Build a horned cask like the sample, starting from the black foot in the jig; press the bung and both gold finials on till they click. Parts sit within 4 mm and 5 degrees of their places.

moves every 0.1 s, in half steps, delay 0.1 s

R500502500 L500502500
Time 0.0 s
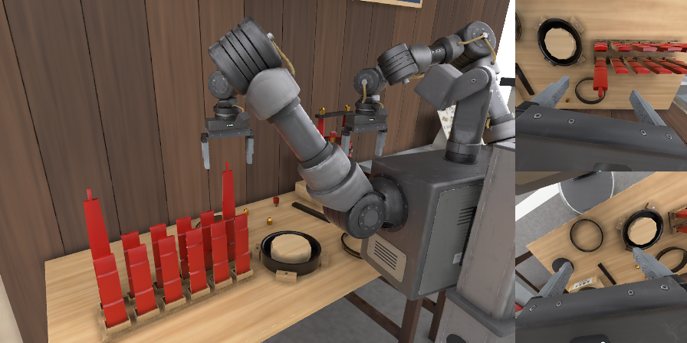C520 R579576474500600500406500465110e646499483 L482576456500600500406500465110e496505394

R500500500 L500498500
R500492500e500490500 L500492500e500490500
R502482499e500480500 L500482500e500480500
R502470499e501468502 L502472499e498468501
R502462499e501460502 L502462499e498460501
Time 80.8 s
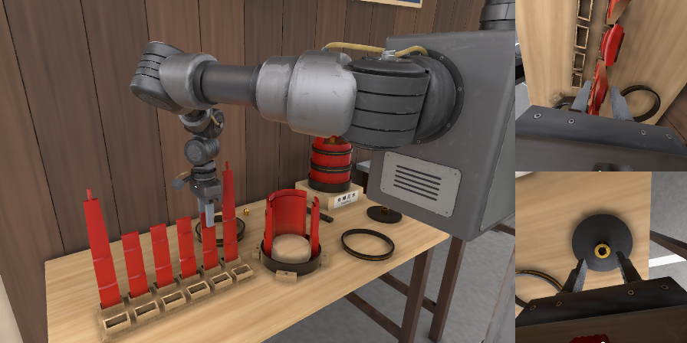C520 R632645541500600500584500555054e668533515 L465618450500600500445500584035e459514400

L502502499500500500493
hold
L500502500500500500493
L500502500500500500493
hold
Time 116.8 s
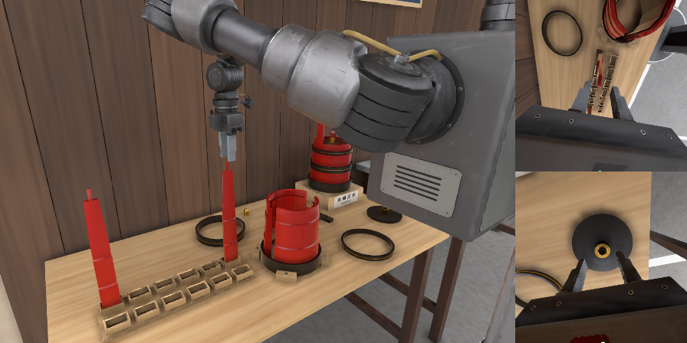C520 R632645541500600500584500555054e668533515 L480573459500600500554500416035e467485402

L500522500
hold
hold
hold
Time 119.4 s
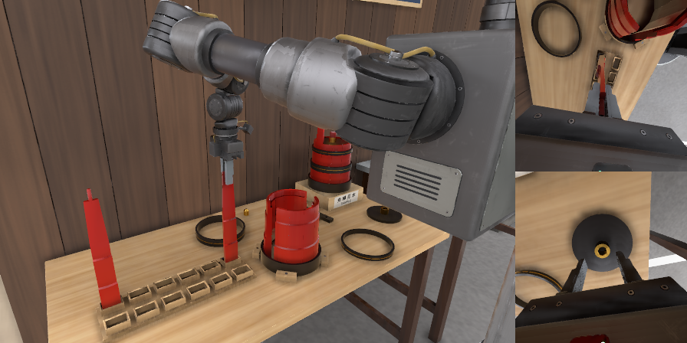C520 R632645541500600500584500555054e668533515 L480590459500600500555500416008e465497405

L500502500
hold
hold
hold
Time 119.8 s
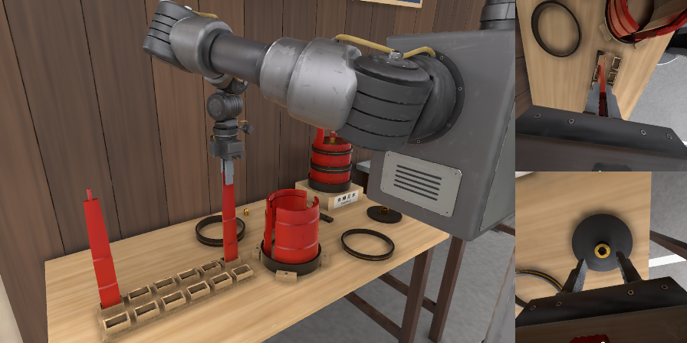C520 R632645541500600500584500555054e668533515 L480590459500600500555500416008e465497405

L500486500
L499470498
L500454500
L503448497
L518446490500494500500
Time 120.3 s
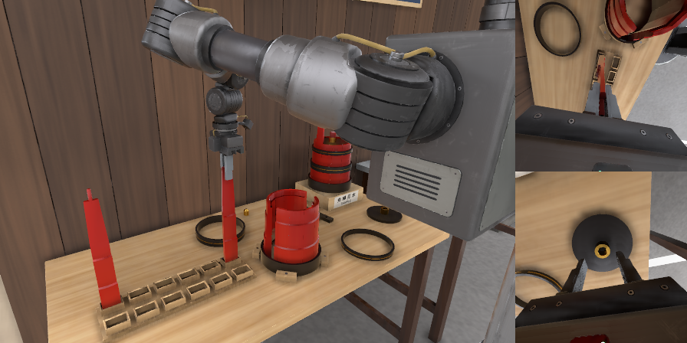C520 R632645541500600500584500555054e668533515 L480586459500600500555500416008e465494404

L536454476500486500500
L566472456500474500500e499474484
L591488442500464500500e507468489
L610500431500458500500e512470498
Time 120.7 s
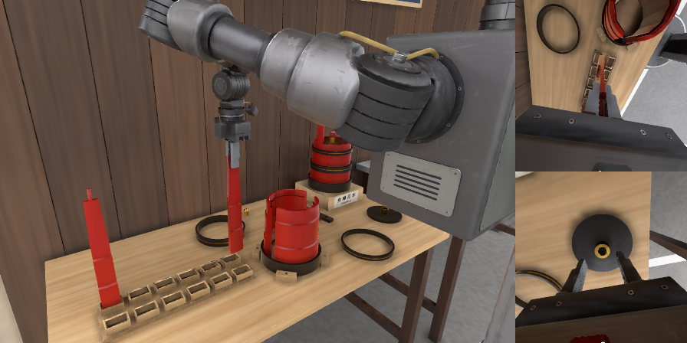C520 R632645541500600500584500555054e668533515 L486576455500600500562500421008e465488401

L614502430499458498500e515480508
L617502438499456498500e522488524
L619502445499454498500e536490541
R500502500 L623502457499454498500e554488558
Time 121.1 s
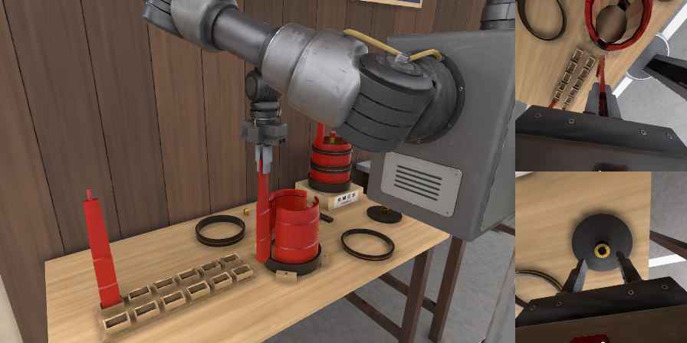C520 R632645541500600500584500555054e668533515 L508576442500600501582501442008e468484402

L628502468497454499500
L631500490498454501500
L630500511500454500500
L622500539499454498500
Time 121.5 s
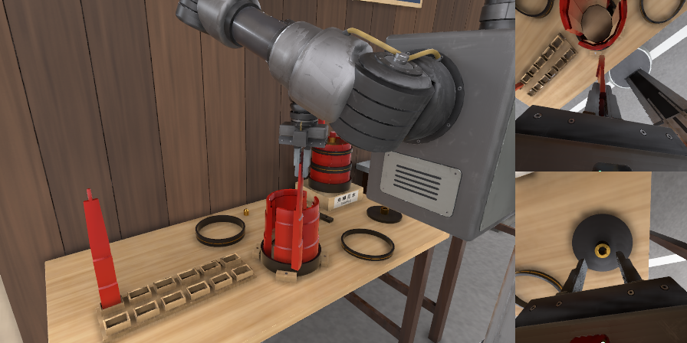C520 R632645541500600500584500555054e668533515 L532576436499600500595501470008e481481416

L612502561499452498500
L594502584499452498500e597506555
L580502599500452500500
L557500614502454499500
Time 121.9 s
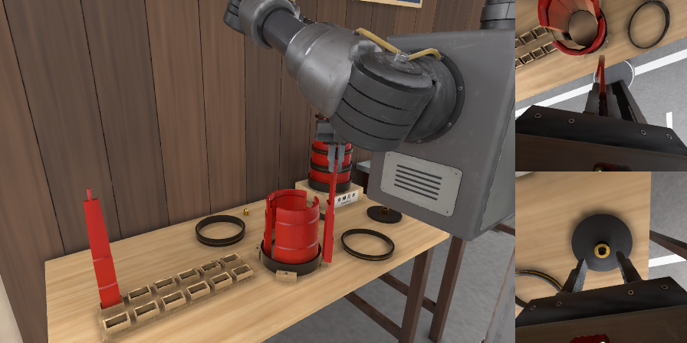C520 R632645541500600500584500555054e668533515 L554576447500600499600500501008e501482430

L537500623502454499500
L500500626502452499500
L466502618502450499500
L437504593502456499500
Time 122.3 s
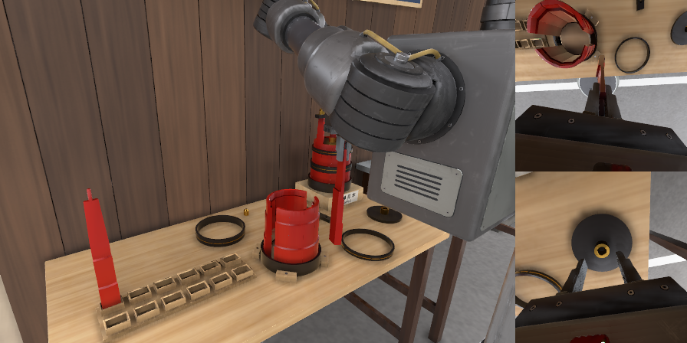C520 R633645541500600500584500555054e668533515 L563576470500600499595500532008e515485436

L425506562502466499500
L429512522503480501500
L448514495
L470512486
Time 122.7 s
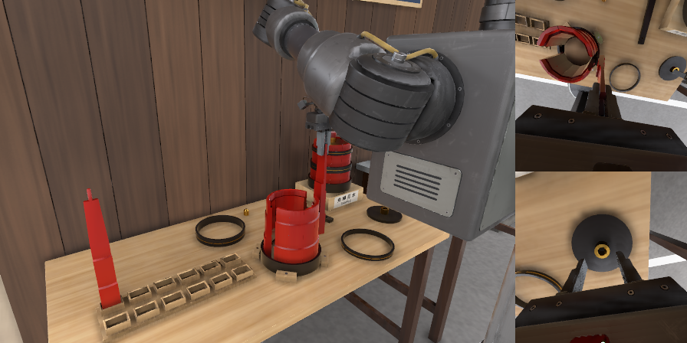C520 R632645541500600500584500555054e668533515 L550577483500600500584500554008e513489437

hold
hold
hold
hold
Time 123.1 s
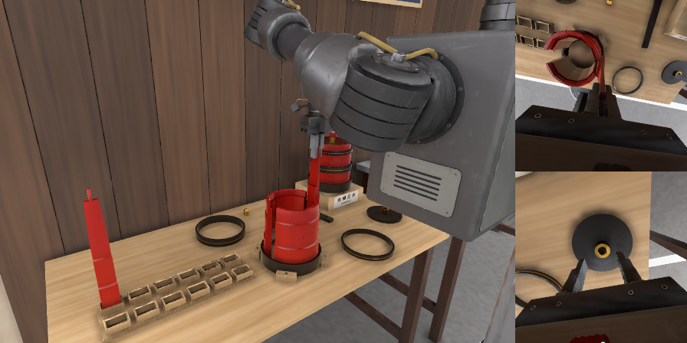C520 R632645541500600500584500555054e668533515 L547578482500600501584500555008e510489436

hold
hold
L493504492
L488510487
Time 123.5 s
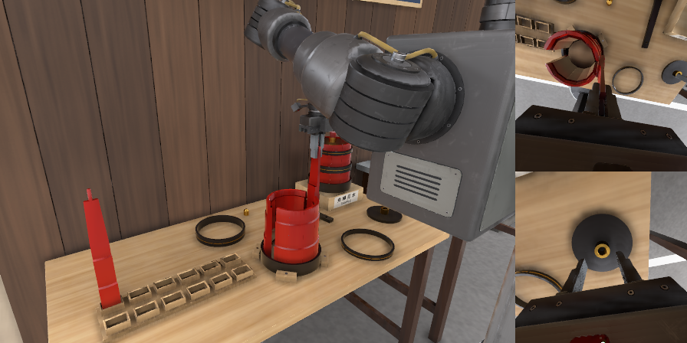C520 R632645541500600500584500555054e668533515 L547578482500600500584500555008e510489436

L486522490
L490532495
L497542497497500499500
L499544498
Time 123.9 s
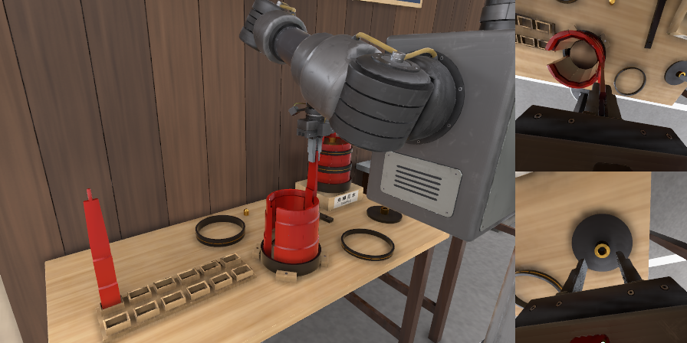C520 R632645541500600500584500555054e668533515 L545582480500600501584500554008e507491436

L500540500500500500500
L500532500e501514504
hold
L499508498
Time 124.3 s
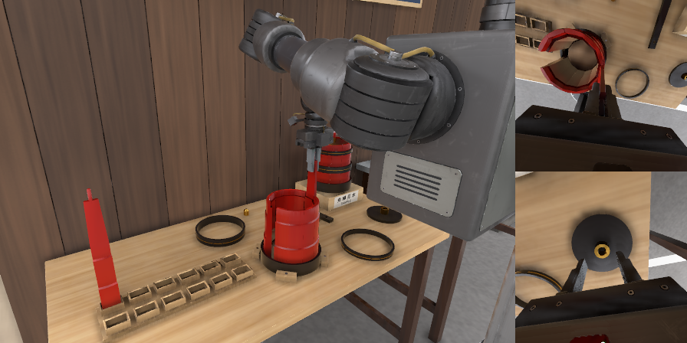C520 R632645541500600500584500555054e668533515 L545589480500600500584500555008e507496437

hold
hold
L500504500500500500526
hold
hold
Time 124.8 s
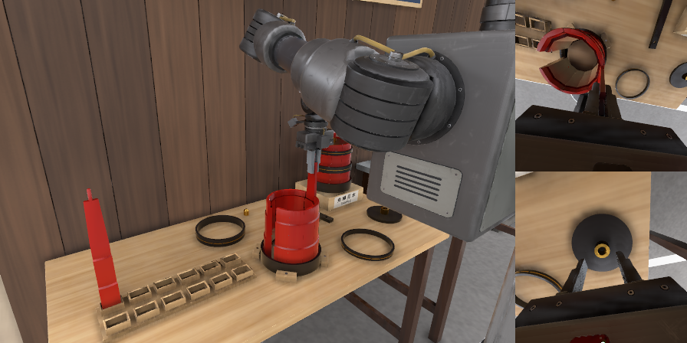C520 R632645541500600500584500555054e668533515 L545590480500600500584500554008e507496437

hold
hold
hold
L500496500
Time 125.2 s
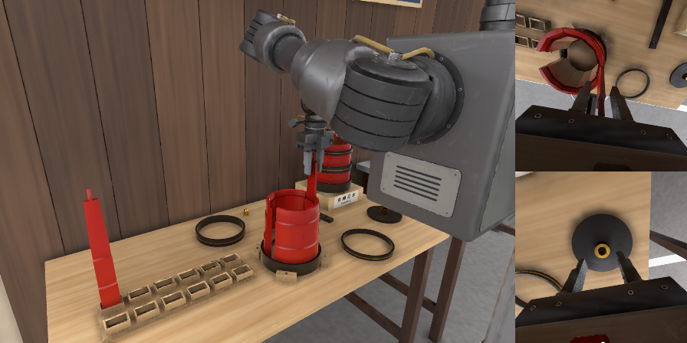C520 R632645541500600500584500555054e668533515 L545590480500600500584500554034e507497437

L500476500
L500450500
L499422498
L494406495500498500500
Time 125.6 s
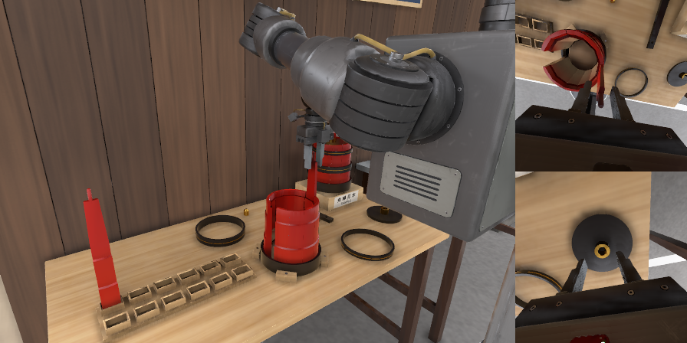C520 R632645541500600500584500555054e668533515 L545584480500600500584500554034e507494436

L477402488500492500500e485430467
L453414477498484501500e473424454
L418446461498474501500e443442445
L393476448499466498500e413472437
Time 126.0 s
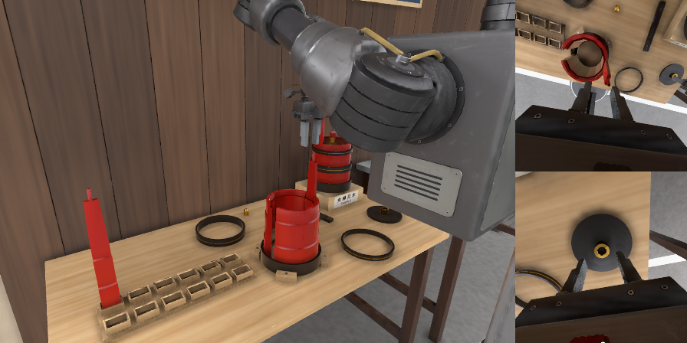C520 R633645541500600500584500555054e668533515 L539566477500600500580500560034e504480430

L378498440499462498500e397494432
L374502439500460500500
L378502440498460501500
L380502439498460501500
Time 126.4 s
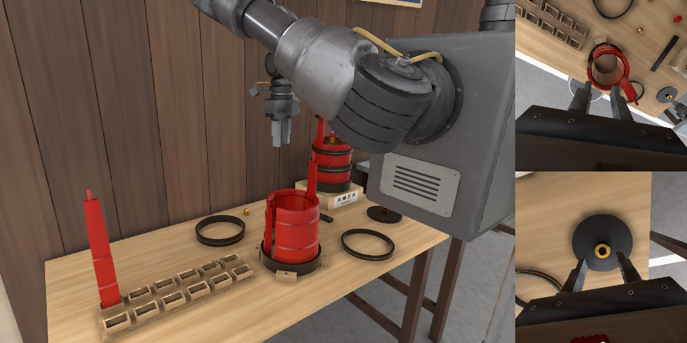C520 R632645541500600500584500555054e669533515 L515564466500600500562500579034e486477417

L381502441500462500500e430492417
L376502441500460500500e439486414
L378500440500460500500e444492417
L378502438498460501500e445506419
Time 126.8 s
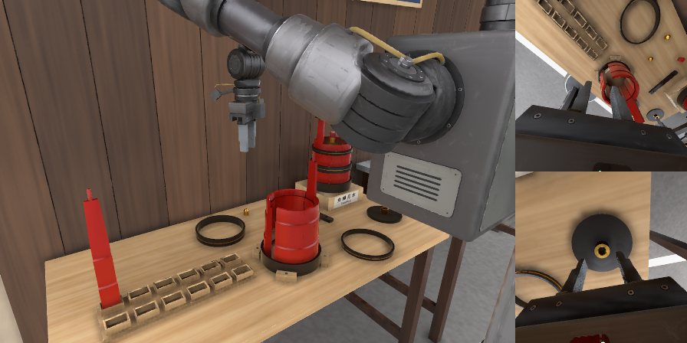C520 R632645541500600500584500555054e669533515 L492564454501600500538500592034e472476401

L378502440499462503500e450512421
L379502442501462502500e457514423
L379502442500460500500e462514426
L380502439500460500500e469514434
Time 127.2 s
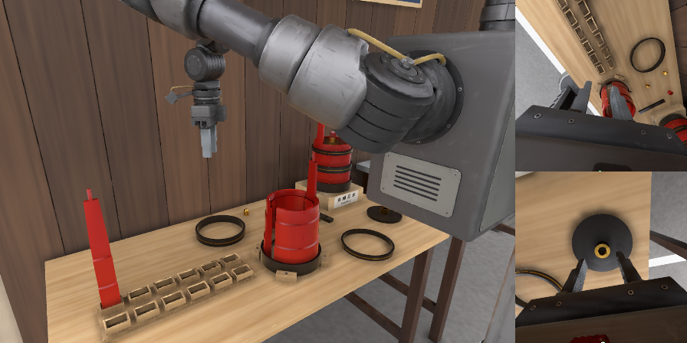C520 R632645541500600500584500555054e668533515 L468564442500600500513500599034e461478385

L378502440498460501500
L378502440499460503500
L379502442501460502500
L379502442501460502500
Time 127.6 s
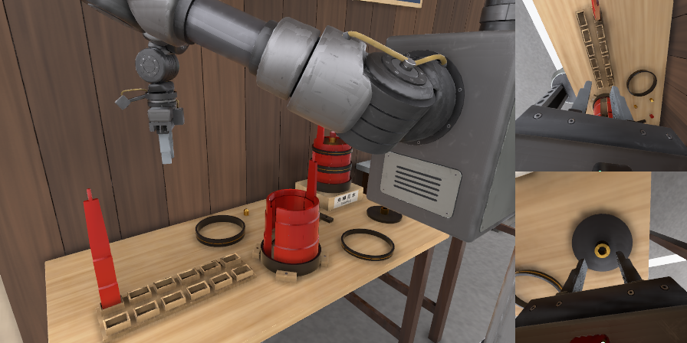C520 R632645541500600500584500555054e669533515 L444564430501600500485500599034e456481373

L378502440500462500500e489512478
L378502440498462501500
L381502443499462503500
L391508448499464503500
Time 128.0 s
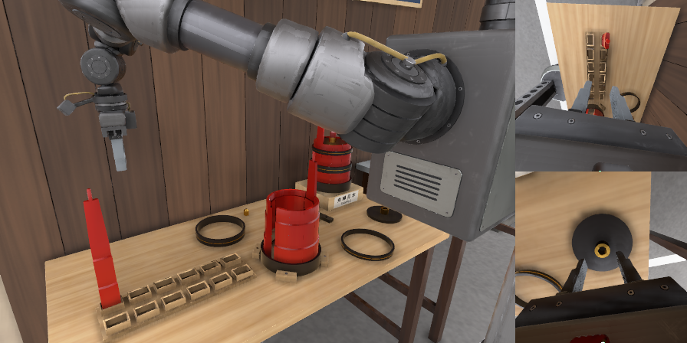C520 R632645541500600500584500555054e668533515 L421564418501600500460500592034e453484367

L421530464501474502500
L452552480499484503500
L481564492
L493558498
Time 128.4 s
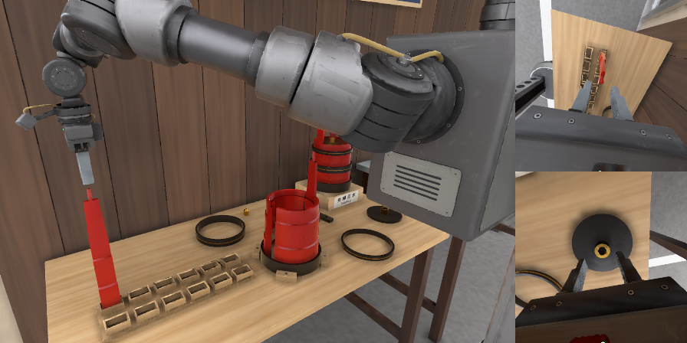C520 R632645541500600500584500555054e668533515 L407571411500600500445500584034e452490369

L501536502
hold
hold
hold
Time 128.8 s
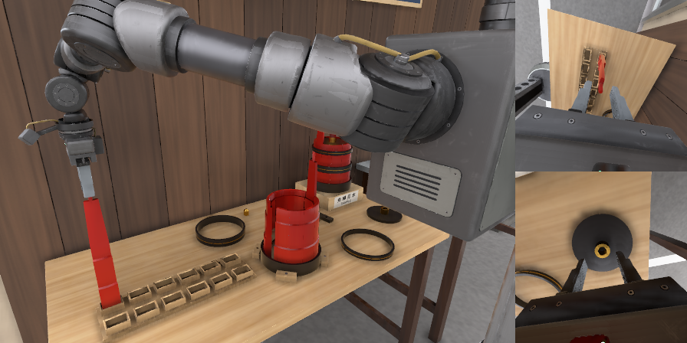C520 R632645541500600500584500555054e668533515 L407577411500600499445500584034e450494370

hold
L500520500
L500536500
L499552498
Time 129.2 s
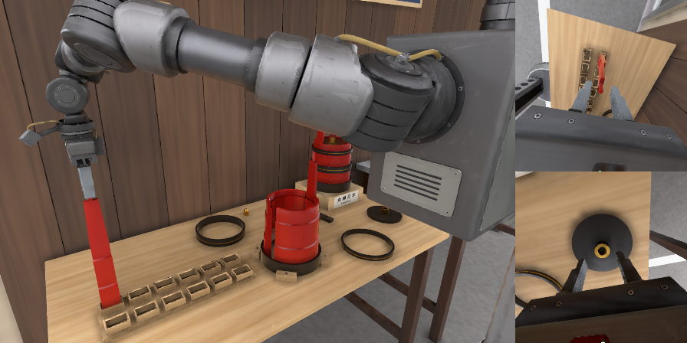C520 R632645541500600500584500555054e668533515 L407579411500600499445500584034e450495370

L500556500502500499500
L500552500
L502542499e493532498
L500524500e496524499
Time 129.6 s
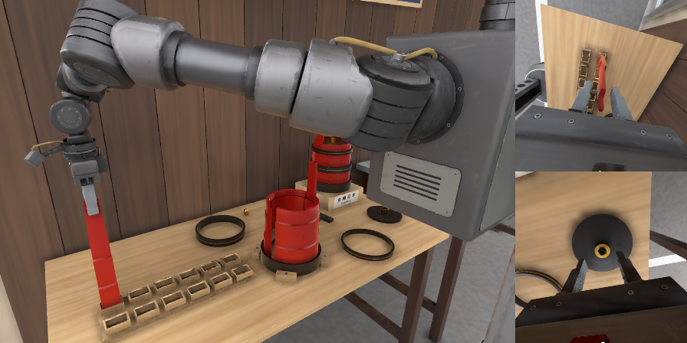C520 R632645541500600500584500555054e668533515 L407588411500600500446500584034e449501369

hold
hold
L502500499500500500493
hold
L500502500500500500493
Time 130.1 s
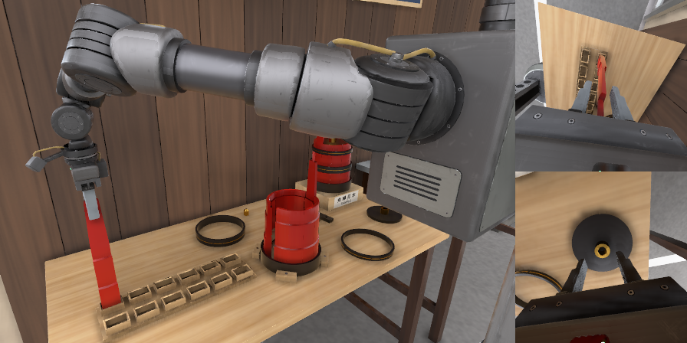C520 R632645541500600500584500555054e668533515 L407590411500600500445500584034e448504369

L499502498500500500493
L500502500500500500493
hold
L500502500500500500493
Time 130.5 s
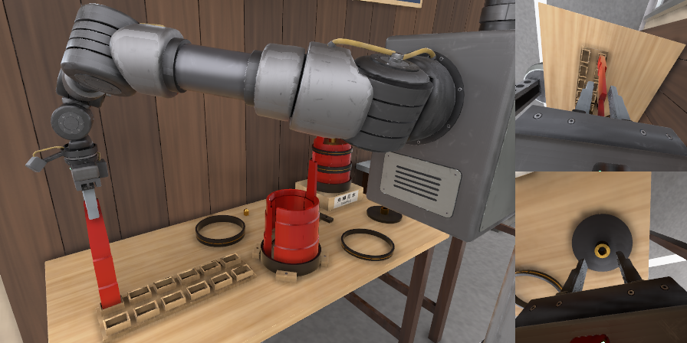C520 R632645541500600500584500555054e668533515 L407590411500600500445500584023e448504369

L500502500500500500493
L500502500500500500493
hold
L500502500500500500497
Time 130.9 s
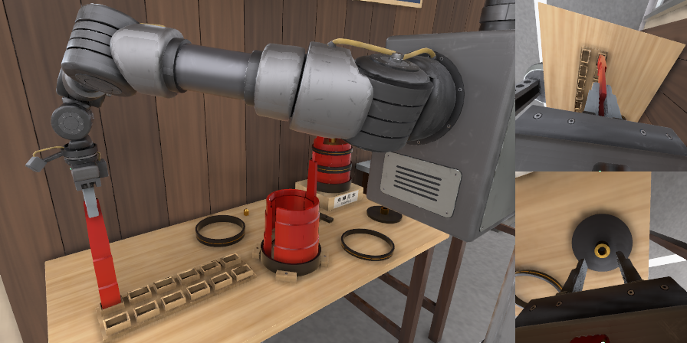C520 R632645541500600500584500555054e668533515 L407590411500600500445500584009e448504369

hold
L500502500500500500497
L501502497500500500497
hold
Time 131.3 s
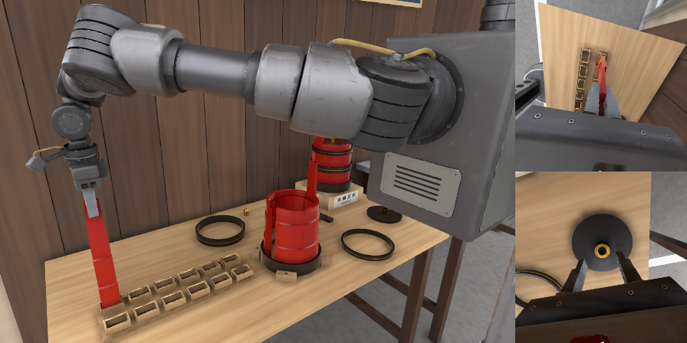C520 R632645541500600500584500555054e668533515 L407590411500600500445500584008e448504369

hold
L500502500
hold
L500492500
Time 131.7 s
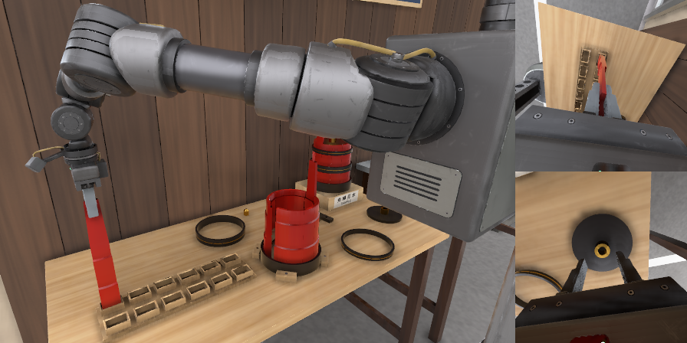C520 R632645541500600500584500555054e668533515 L407590411500600500445500584008e448504369

L500478500
L500462500
L500452500
L512448505500504500500
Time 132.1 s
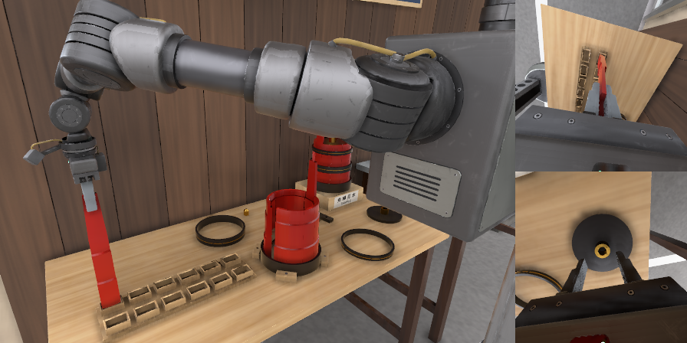C520 R632645541500600500584500555054e668533515 L407585411500600500445500584008e449502369

L530450514500514500500
L561464527500528500500
L594482539500544500500
L616498547500552500500
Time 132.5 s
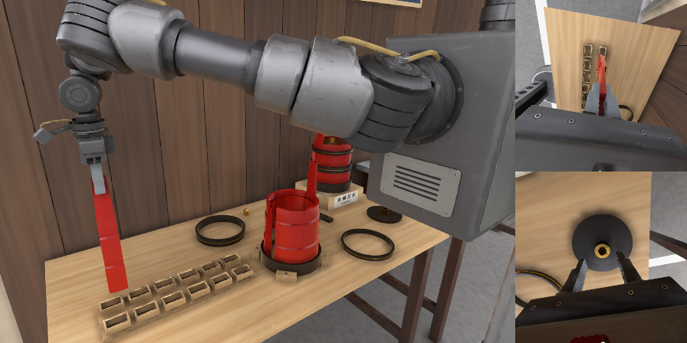C520 R632645541500600500584500555054e668533515 L414577415500600500456500590008e450496367

L626502552500558500500e506480505
L626504554500558500500e509480520
L626504554499558498500e513480534
L626504554499558498500
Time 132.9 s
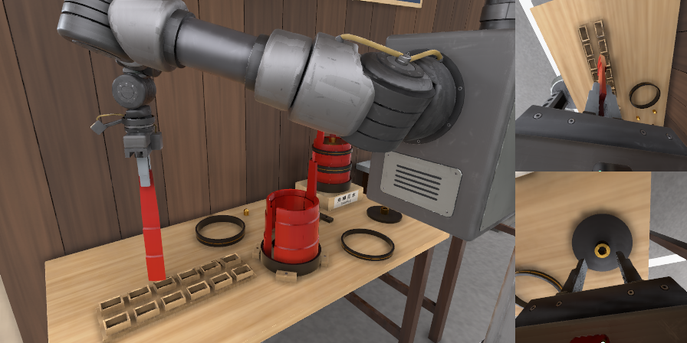C520 R632645541500600500584500555054e668533515 L438577425499600500493500600008e450492367

L626504554499558498500
L626504554501558497500
L626504552501558497500
L626504552500558500500e535482577
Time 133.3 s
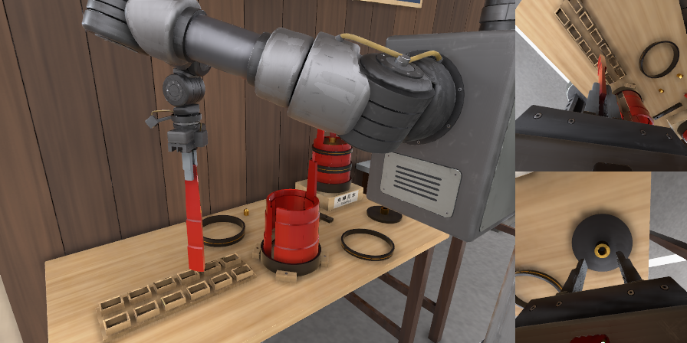C520 R632645541500600500584500555054e668533515 L463577436500600500532500595008e454489377

L624504555500558500500e542482585
L626504554499558498500e549484587
L626504554499558498500e553488588
L616504549500552500500e558492584
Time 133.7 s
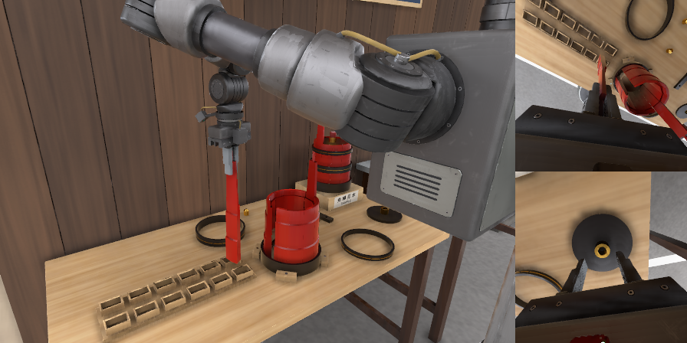C520 R632645541500600500584500555054e668533515 L487578446500600500566500575008e461486393

L605502546502542499500e558494576
L584502540501528497500e550496560
L563500534e542498547
L541502523500504500500
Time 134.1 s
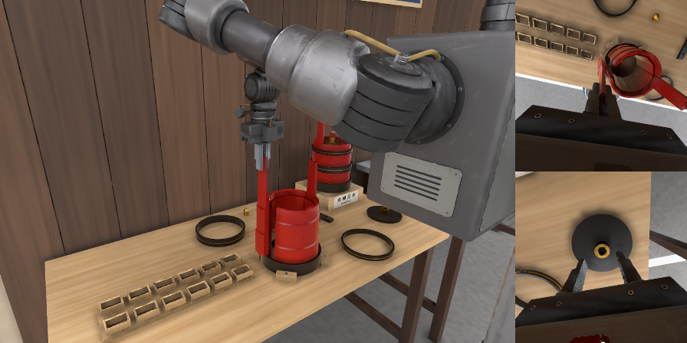C520 R632645541500600500584500555054e668533515 L506578456500600500583500555008e472485408

L520502510
hold
hold
hold
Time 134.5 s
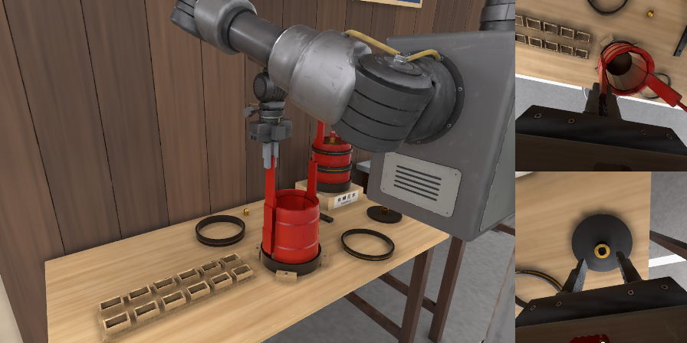C520 R632645541500600500584500555054e668533515 L510578458500600500584500555008e476485413

hold
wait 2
L508504504
L513510508
L513522508
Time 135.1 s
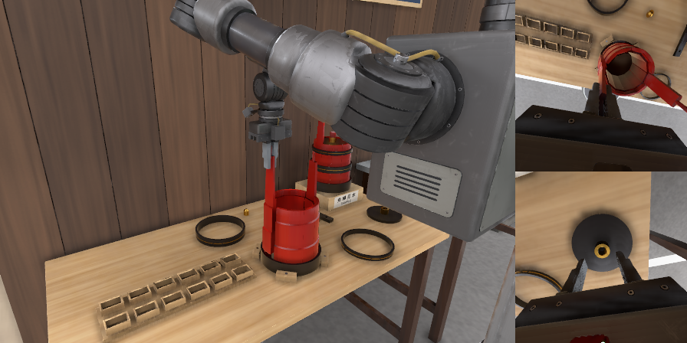C520 R632645541500600500584500555054e668533515 L511578458500600500584500555008e477485413

L508534506
L503542501
L500544500
L499540498
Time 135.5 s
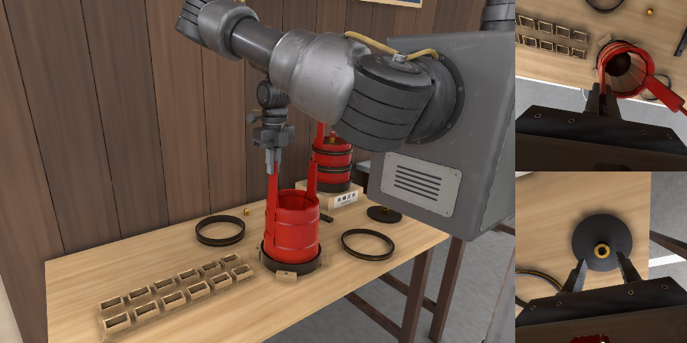C520 R632645541500600500584500555054e668533515 L513584459500600500584500555008e478489416

L500534500
L500520500
hold
hold
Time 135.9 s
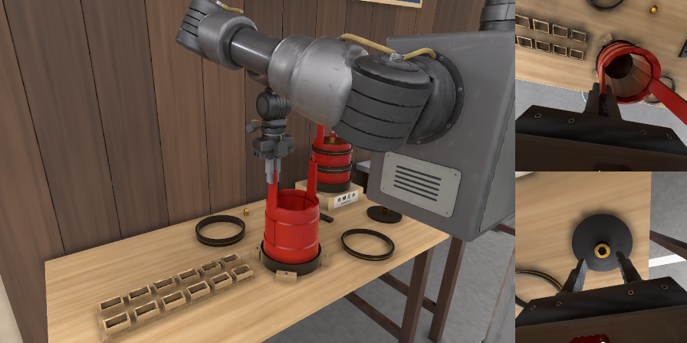C520 R632645541500600500584500555054e668533515 L512590460500600500584500555008e477493417

L499504498499500498500
hold
hold
R501516502 L502504499500500500526
